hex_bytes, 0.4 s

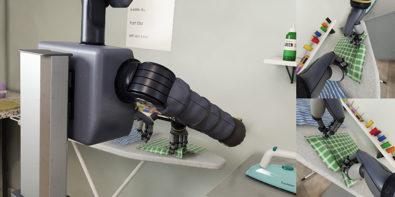R 143 508 1449, 0 100 0, 13 0 99, 0, tips 16 48 121, 24 58 126, 3 57 125, -12 52 121, -27 54 109. L 14 485 1522, 0 100 0, -96 0 -28, 0, tips 14 -55 117, 23 -54 125, 5 -41 117, -13 -59 122, -27 -59 109. Base. Camera 1403, 1 19 98, 100 -7 0

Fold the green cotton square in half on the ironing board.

7FD7FC80080C7F07CAFFF8008008008008008008008008008008008008008008008157F97FC81A7F7782C637FF8457F97F77BB8058037A280F8007C18007FC7B8800800800800
